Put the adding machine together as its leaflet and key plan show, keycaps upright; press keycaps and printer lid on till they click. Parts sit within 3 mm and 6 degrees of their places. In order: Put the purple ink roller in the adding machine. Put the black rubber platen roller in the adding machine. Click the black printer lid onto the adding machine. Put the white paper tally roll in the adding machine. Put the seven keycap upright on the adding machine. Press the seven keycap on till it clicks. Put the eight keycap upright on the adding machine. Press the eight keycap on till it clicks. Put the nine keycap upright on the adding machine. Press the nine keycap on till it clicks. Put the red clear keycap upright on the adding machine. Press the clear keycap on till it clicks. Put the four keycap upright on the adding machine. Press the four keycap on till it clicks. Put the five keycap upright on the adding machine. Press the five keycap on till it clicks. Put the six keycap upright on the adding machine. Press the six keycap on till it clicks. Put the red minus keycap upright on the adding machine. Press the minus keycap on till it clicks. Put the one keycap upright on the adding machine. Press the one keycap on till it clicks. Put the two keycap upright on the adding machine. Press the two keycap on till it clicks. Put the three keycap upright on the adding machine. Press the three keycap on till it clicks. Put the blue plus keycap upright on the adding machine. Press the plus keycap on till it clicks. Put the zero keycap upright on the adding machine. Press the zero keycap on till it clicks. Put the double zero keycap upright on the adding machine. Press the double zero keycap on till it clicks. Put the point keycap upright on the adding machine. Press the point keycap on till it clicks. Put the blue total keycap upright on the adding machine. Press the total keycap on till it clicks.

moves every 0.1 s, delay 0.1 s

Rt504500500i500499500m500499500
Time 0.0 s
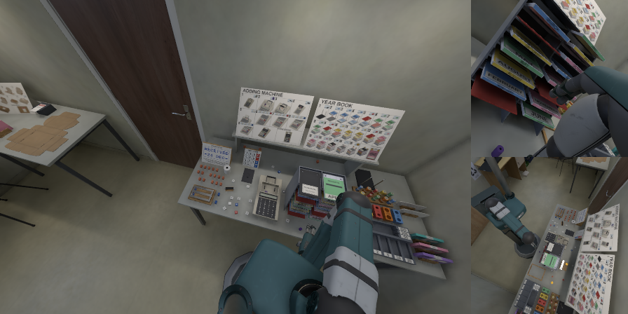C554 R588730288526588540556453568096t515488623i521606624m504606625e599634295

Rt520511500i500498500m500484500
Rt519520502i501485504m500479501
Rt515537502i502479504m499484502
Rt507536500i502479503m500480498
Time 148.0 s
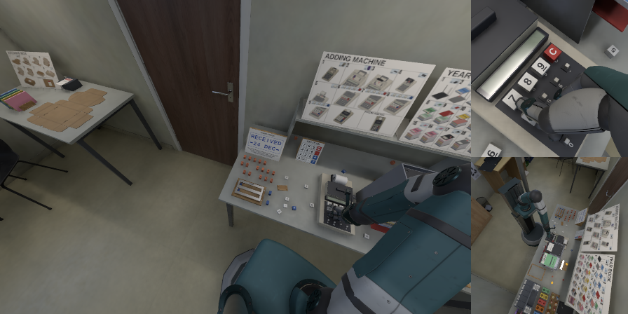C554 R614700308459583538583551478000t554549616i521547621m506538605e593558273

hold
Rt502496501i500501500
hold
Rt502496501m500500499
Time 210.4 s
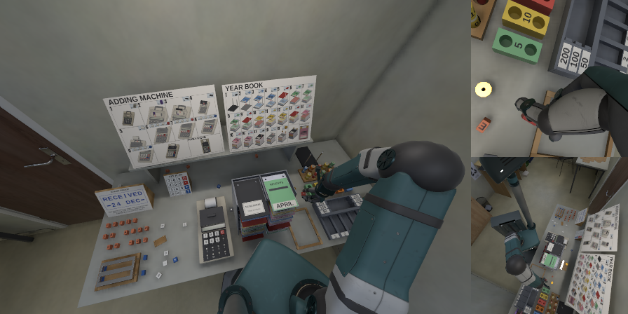C554 R590696322443580519576560475000t554548616i520548621m505537605e579557283

R528482449499516500500
R526480450500516500500
R525478451500515500500
R523476453499514500500
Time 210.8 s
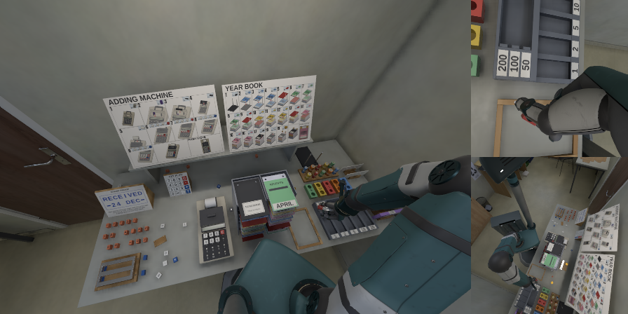C554 R601688302449580532569560459000t554548616i520548621m505537605e583548268

R521475457499513501500
R517478464500512500500
R513483473500509500500
R508490485500505500500
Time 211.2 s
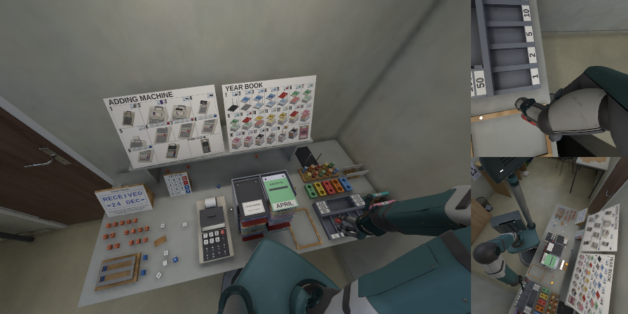C554 R607680288454580539561560449000t554548616i520548621m505537605e582542256

hold
R501500500
hold
B500500499
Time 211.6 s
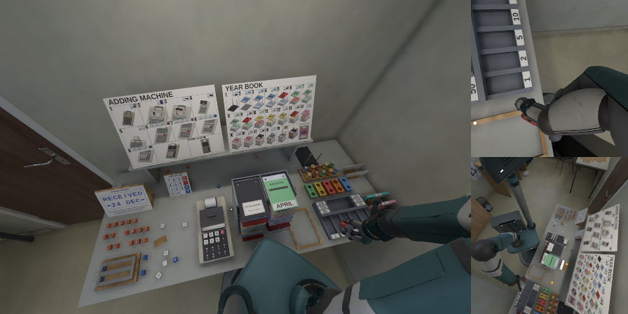C554 R609678286455580540560560447000t554548616i520548621m505537605e581540253

B496500494
B489500485
B481500476
R500499498 B473501469
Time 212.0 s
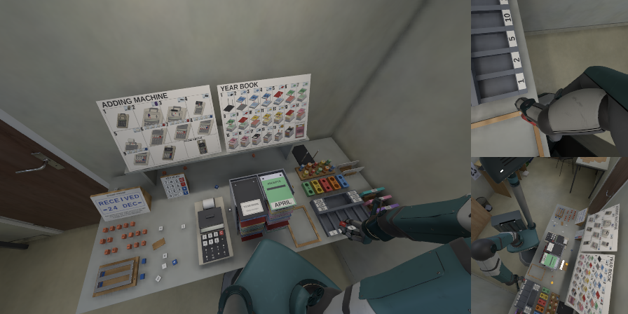C554 R608679285455580540560560447000t554548616i520548621m505537605e581540253

B466501460
B460501453
B454501445
R500500499 B449502436
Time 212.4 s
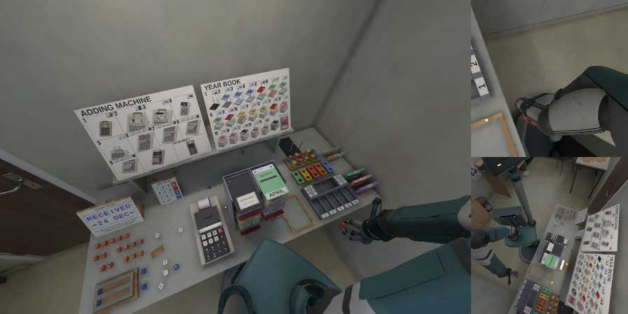C554 R609678285455580540560560447000t554548616i520548621m505537605e581540252

R500499498500501500500 B446502429
B444502425
B442503422
B442503419
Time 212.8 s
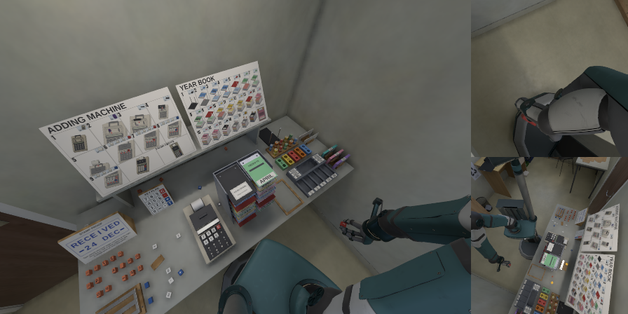C554 R609678285455580540559560447000t554548616i520548621m505537605e581540256

B444503421
B446503424
B450502428
B455502435
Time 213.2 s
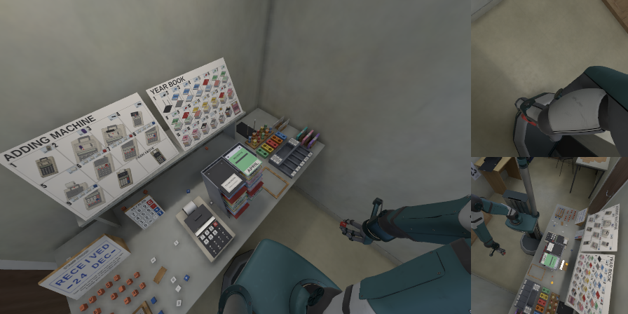C554 R609678285455580540559560447000t554548616i520548621m505537605e581540253

B460502441
B466501450
R500501501 B474500462
B482500473
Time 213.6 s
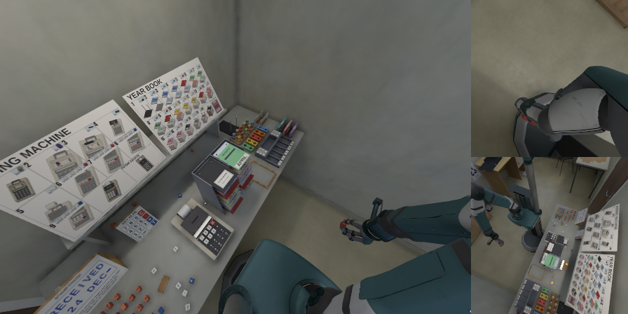C554 R609678286456580541560560447000t554548616i520548621m505537605e581540253

R500501502 B489500482
R500500502 B496500493
R499500501500499500500 B499500504
R500500501 B498500514
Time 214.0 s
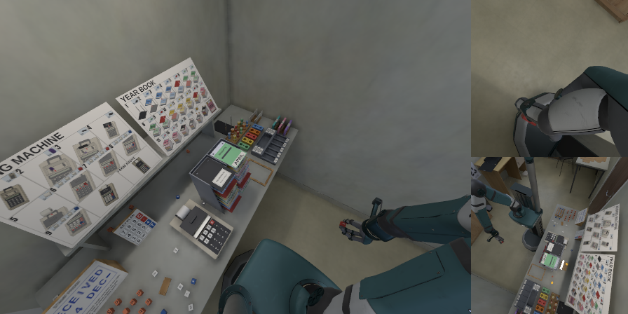C554 R609678286455580540560560447000t554548616i520548621m505537605e581540253

B495500524
R499499499 B492500533
B491499542
B489499550
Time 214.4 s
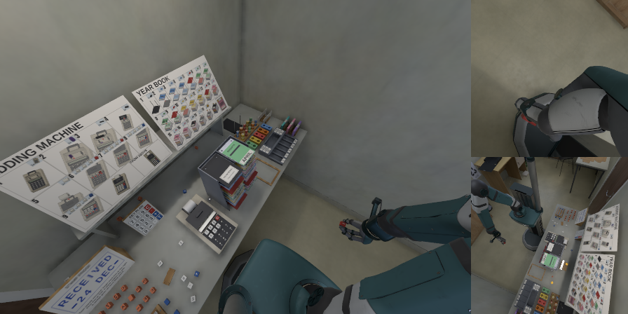C554 R609678286455580540560560447000t554548616i520548621m505537605e581540253

R500500501 B488499557
B486499563
B485499570
B484499575
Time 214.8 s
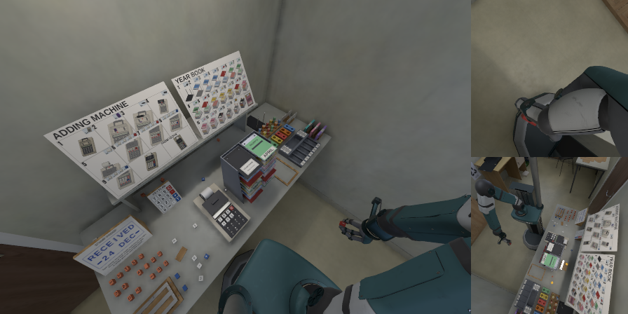C554 R609678286455580540560560447000t554548616i520548621m505537605e581540253

R499500500 B483498579
B482498582
B481498585
B481498586
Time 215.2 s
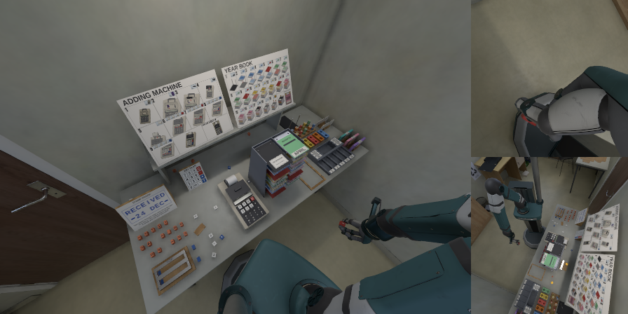C554 R608678286455580540560560447000t554548616i520548621m505537605e582540252

B481498587
B481498586
B482498585
B482498583
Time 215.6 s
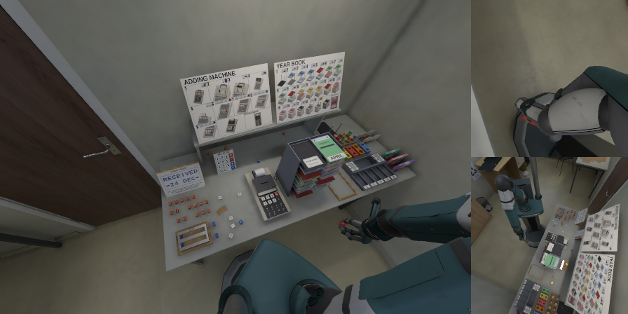C554 R608678286455580540560560447000t554548616i520548621m505537605e582540252

B483498580
B483498575
B485498571
B486499565
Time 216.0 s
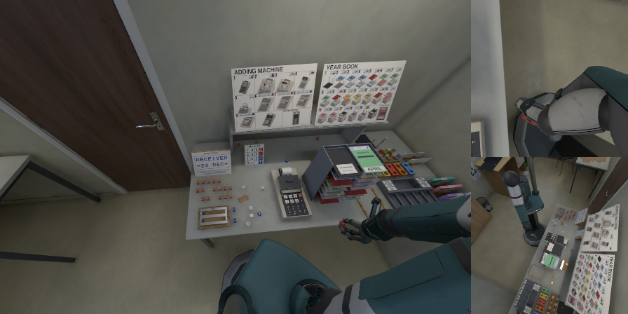C554 R608678286455580540560560447000t554548616i520548621m505537605e581540253

R501500500 B487499558
B488499552
B490499546
B493499537
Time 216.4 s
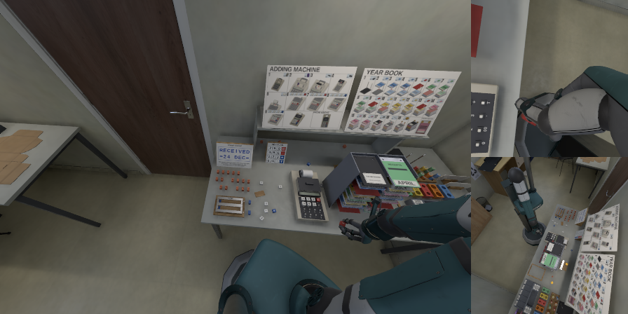C554 R609678286455580540560560447000t554548616i520548621m505537605e582540253

R501500500 B494499529
B496499520
B498499511
R501500499
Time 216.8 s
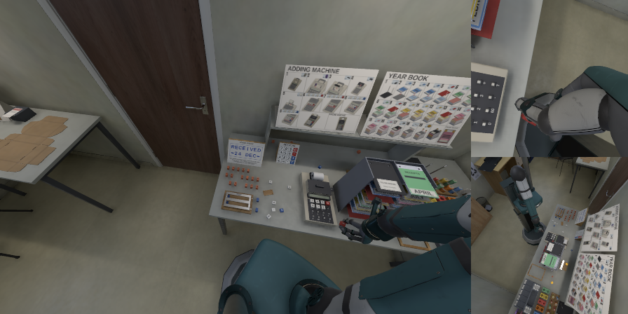C554 R609678286455580540560560447000t554548616i520548621m505537605e581540253

hold
hold
hold
B500500500
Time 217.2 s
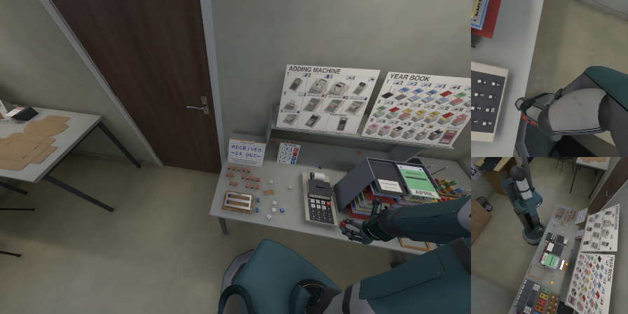C554 R609678286455580540560560447000t554548616i520548621m505537605e581540253

R500505500e500505500
R500513500e500513500
R500521500e501521501
R500526500e503524502
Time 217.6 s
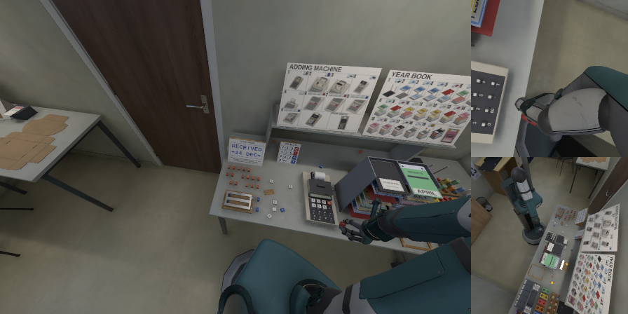C554 R609679286455580540560560447000t554548616i520548621m505537605e581540253

R500527500e504525503
R500524500e502523501
R500516500e496519497
R500507500e494511495
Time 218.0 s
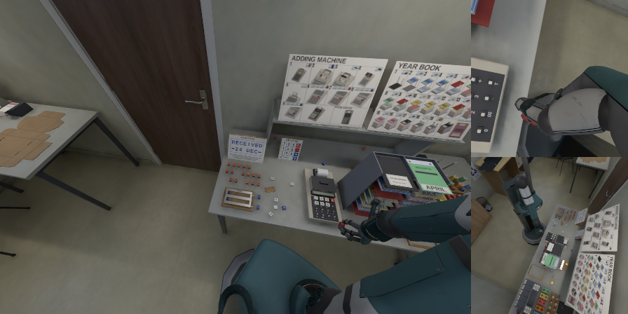C554 R609680286455580540560560447000t554548616i520548621m505537605e582540254

hold
hold
hold
hold
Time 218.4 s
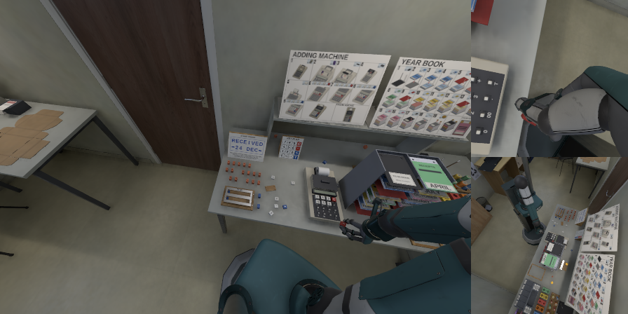C554 R609678286455580540560560447000t554548616i520548621m505537605e581540253

R505506510501495498500
R512511522503490496500
R519517535505485494500
R524520542506482491500
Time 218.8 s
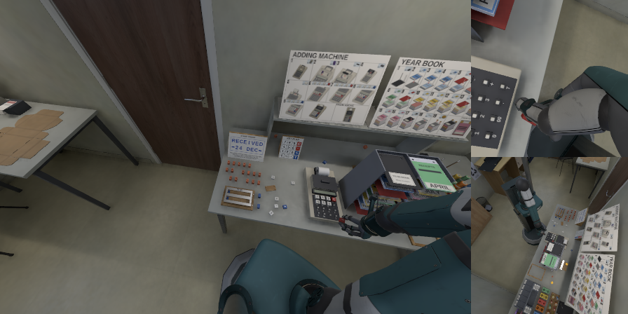C554 R613682294454581537569559457000t554548616i520548621m505537605e585544258

R524524543507481490500
R522526540507483490500
R515525532505486491500
R510523523504489493500
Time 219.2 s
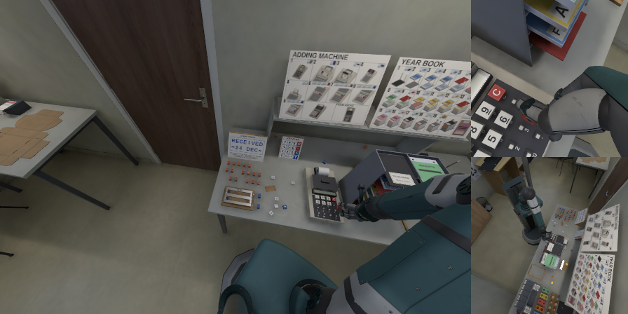C554 R622692309456584533584551481000t554548616i520548621m505537605e592554269

R505519512
R502514504501498498500
R500507500
hold
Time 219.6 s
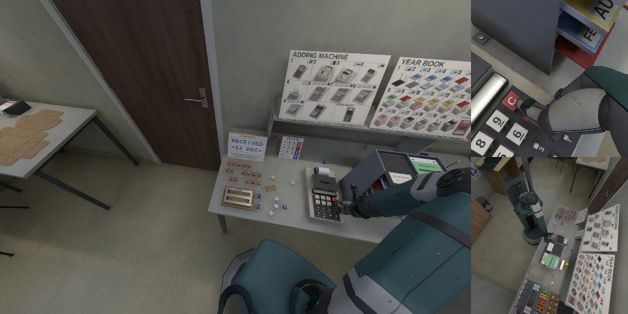C554 R624698312457585532586549487000t554548616i520548621m505537605e595559272

hold
hold
R500501499500499499500
R499502499500497499500
R499502499
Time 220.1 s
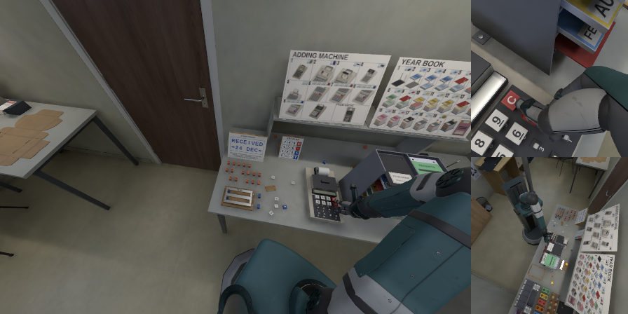C554 R624699312458585532587548487000t554548616i520548621m505537605e596559273

R500502500
R501502501
hold
R501501501
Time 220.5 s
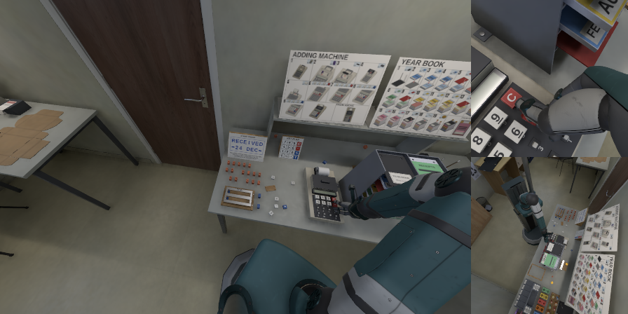C554 R624700312457585531587548489000t554548616i520548621m505537605e596560273

R501501501
R500501500
hold
Rt498501501i500499500
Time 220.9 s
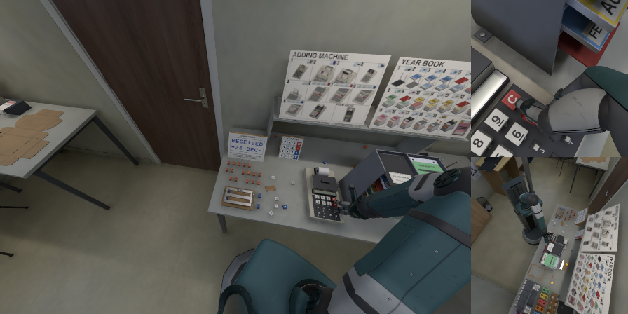C554 R624700312457585531587548489000t554548616i520548621m505537605e596560273

hold
hold
hold
Rt501497501
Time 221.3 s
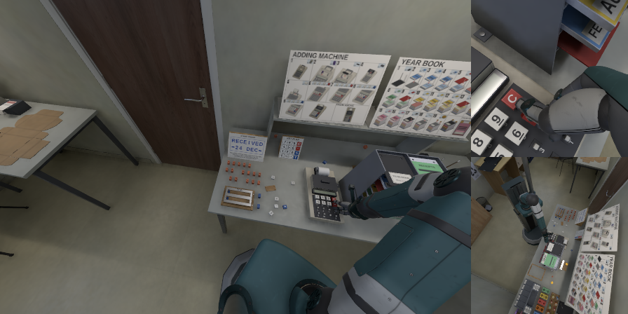C554 R624700312457585531587548489000t553548616i520548622m505537605e596560273

Rt501496501
hold
Rt501496501
Rt501497501
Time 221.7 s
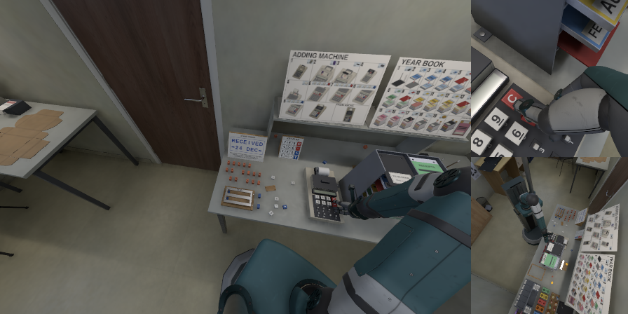C554 R624700312457585531587548489000t554545617i520547622m505537605e596560273

Ri500501500
Rt501500499
Rt500501500i501500500
Ri500499500
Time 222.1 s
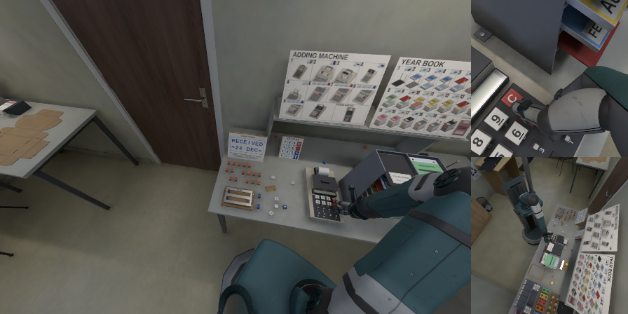C554 R624700312457585531587548489000t556543617i520548621m505537605e596560273

Rt500501500i500499500
hold
Rt500500499
Rt507501496
R499500499500501500500
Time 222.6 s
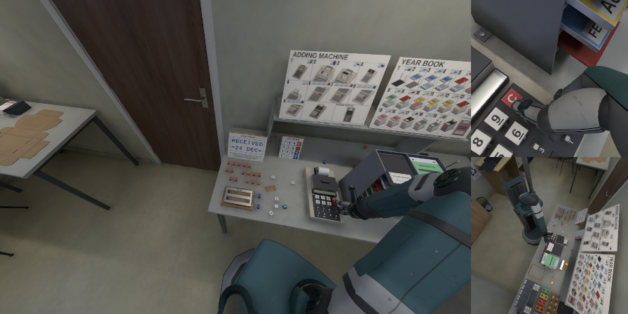C554 R624700312457585531587548489000t555544617i521547621m505537605e596560273

R498499499t507501497
R498499500500501500500
Rt502500499
R500500502
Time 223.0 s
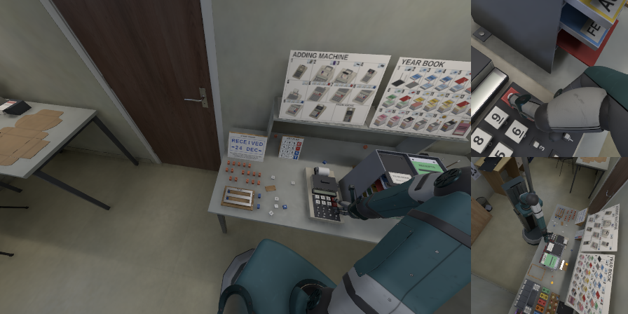C554 R623700312458585531587548488000t563545613i521547621m505537605e596560273

R501500503
R501500502500500500500
hold
R500500499
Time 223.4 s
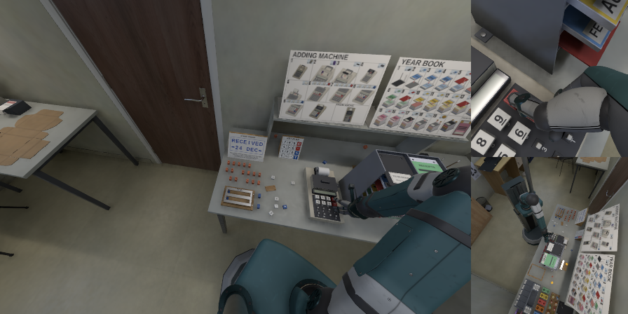C554 R623700313458585531587548488000t564545613i521547621m505537605e596560274

R500500498i500501499
hold
Ri500501500
Ri500500501
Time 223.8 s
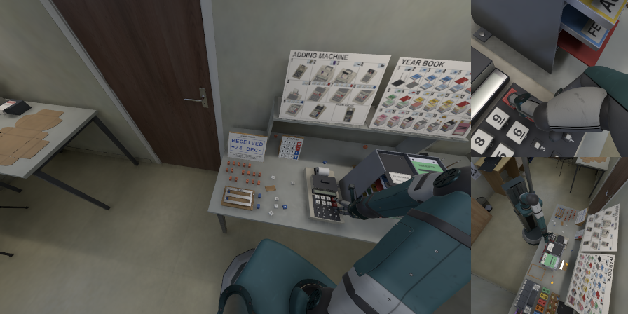C554 R623700312458585532587548488000t564545613i521547620m505537605e596560273

hold
R501498500
R501491500
R501484502
R503484507
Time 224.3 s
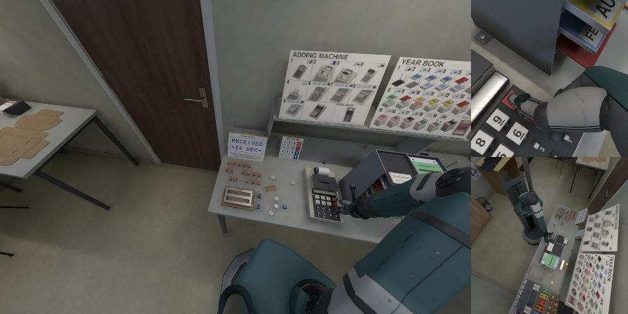C554 R624696313458585532587548488000t564545613i520547622m505537605e594558272

R506491512500499500500
R506501511
R503507506
R500509502
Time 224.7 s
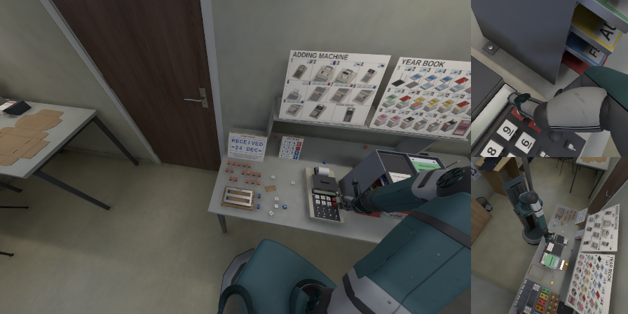C554 R625696316457585531587548489000t564545613i520547621m505537605e594559273

R500508500
R500507500
R500507500i500503501
R499507500i501507502
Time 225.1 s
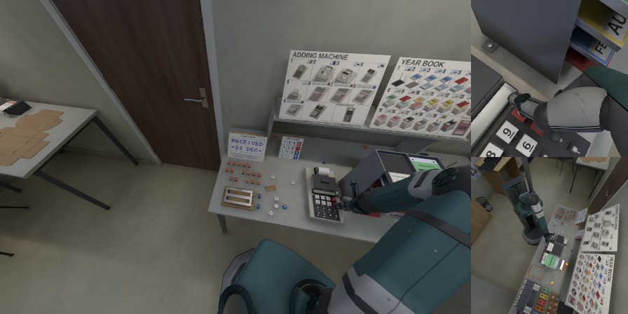C554 R626698317458585531587548489000t564545613i520543619m505537605e596560274

R499507500i501512505
Ri502517507
R498506499i503518508
R498506499i503519508
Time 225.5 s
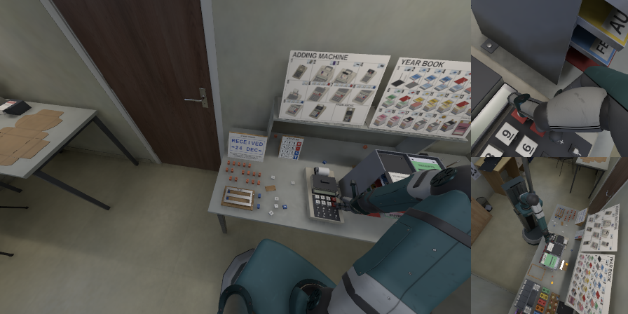C554 R626698317458585532587547489000t564544613i520542618m505537605e596561275

hold
R498505500i502519508
R498496500i501519508
R497487501499500501500i500519507
R489481506499501502500i499518506
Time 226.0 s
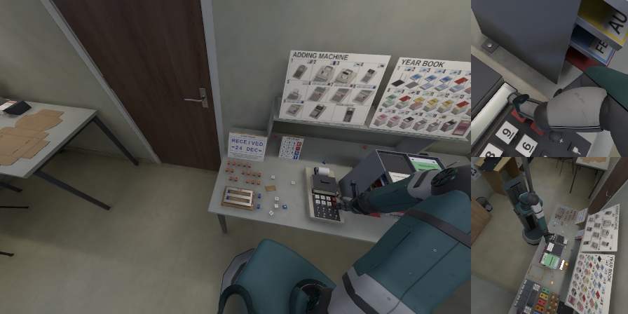C554 R626697317458585531587548489000t564544613i521546620m505537605e595560274

R477481512498502504500i498510503
R462485519497503506500i500493499
R453492524496504508500i501487496
R448501527495505508500i501486496
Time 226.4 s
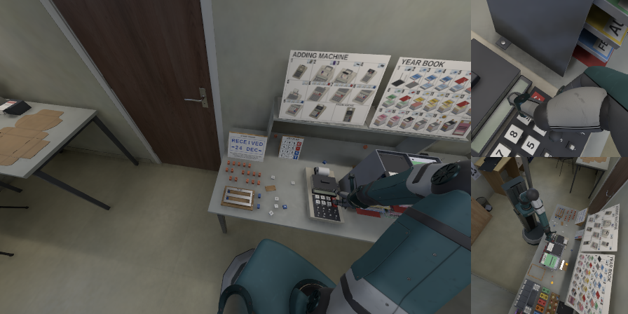C554 R617690321454583531584552486000t564545613i520562626m505537605e588555274

R448507527494505508500i500492497
R451511525493504506500
R456513522493502505500
R466513519495500503500
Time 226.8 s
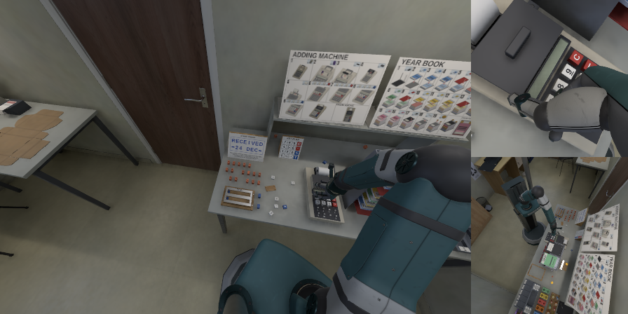C554 R594693333447580527576559474000t564545613i520548621m505537605e577558285

R475513515496498502500
R484510511497498501500
R490507507498499501500
R495503503
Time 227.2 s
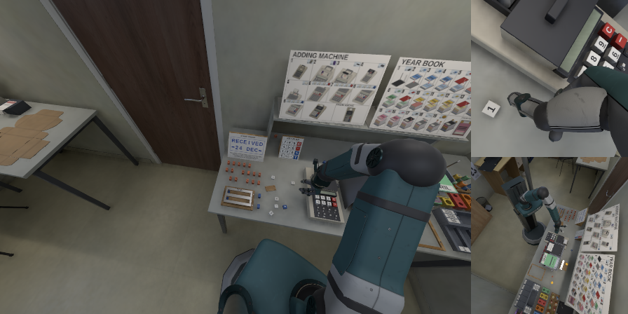C554 R584698338444580521575560472000t564545613i520548621m505537605e574563290

hold
R500500500
hold
R500501502500499500500
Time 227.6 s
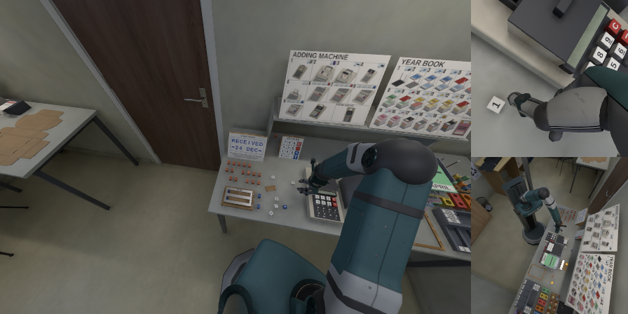C554 R583698339444580521575560472000t564545613i520548621m505537605e574563291

R498506513500498500500
R496513524500497500500
R494521526500497500500
R495526520500497500500
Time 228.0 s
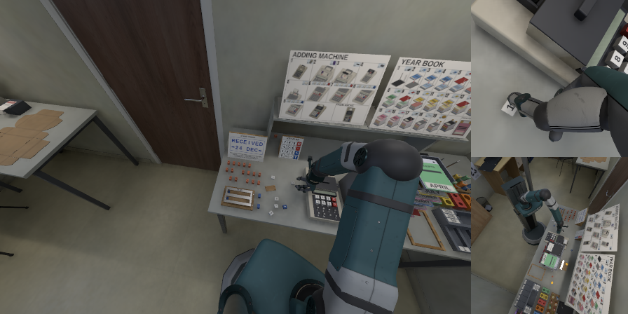C554 R582703346443580518576560475000t564545613i520547621m505537605e573569296

R497523511
R499517504
R500509500
hold
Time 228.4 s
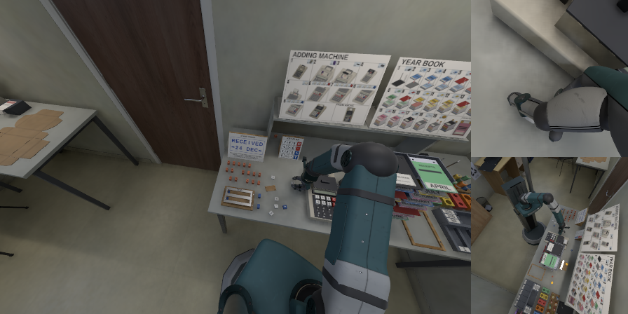C554 R581710349442580517576560476000t564545613i520547621m505537605e573575299

hold
hold
Rt496503500
hold
hold
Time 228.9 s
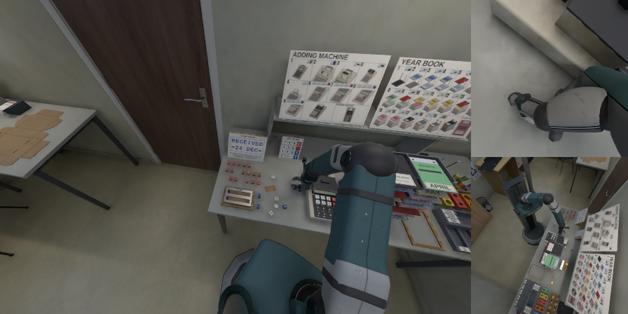C554 R581711349442580518576560476000t562546613i520547621m505537605e574576300

Rt497501501
Rt497501501
hold
Rt497501501
Rt497501501
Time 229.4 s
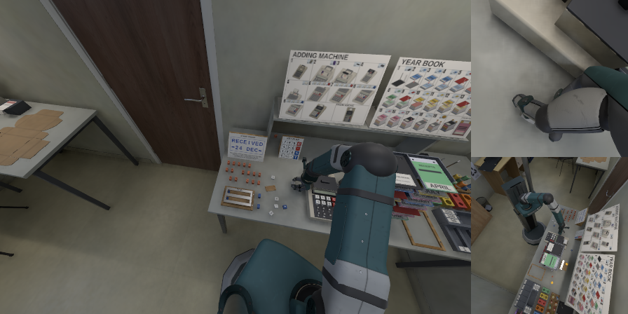C554 R581711349442580518576560476000t558548614i520547621m505537605e574576300

hold
Rt497501501
hold
Rt497500501
